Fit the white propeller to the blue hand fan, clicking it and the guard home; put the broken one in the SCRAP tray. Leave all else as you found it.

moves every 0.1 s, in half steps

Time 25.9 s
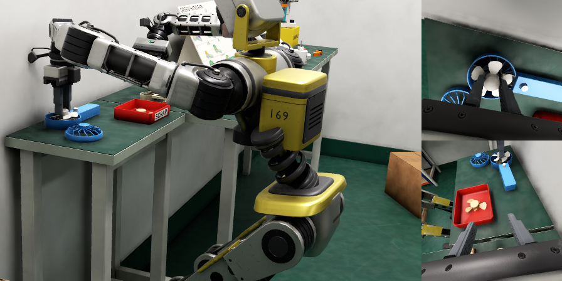C517 R452599752475564428405499532060e535560771 L407614683500600499532501595028e433558616

hold
L500504500
L500508500
hold
hold
hold
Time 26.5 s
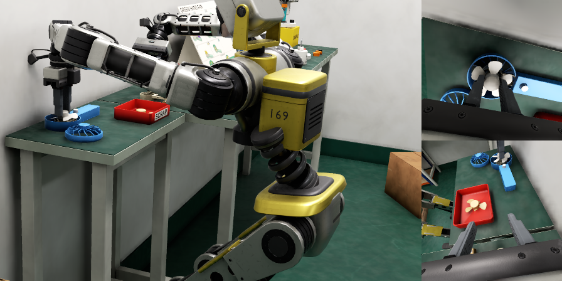C517 R452599752475564428405499532060e535560771 L407615683500600500532500595028e433559616

L500500500500500500518
hold
hold
hold
L500498500
L502490499
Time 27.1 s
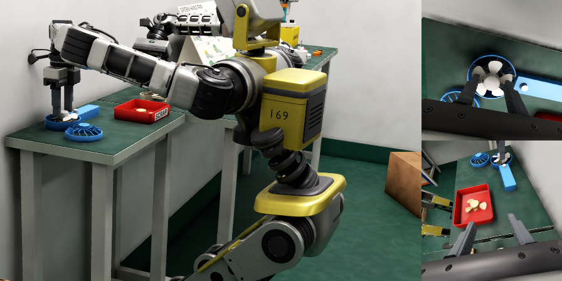C517 R452599752475564428405499532060e535560771 L407615683500600500532500595046e433558616

L505482496
L517478480
L533480458
L548488440e500478426
L557498433
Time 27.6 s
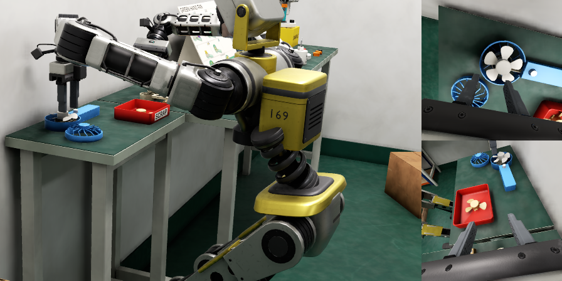C517 R452599752475564428405499532060e535560771 L414610675500600500532500595046e433554606

L554502435500500500500
L547500443
L535500459
L521500477
L510500490
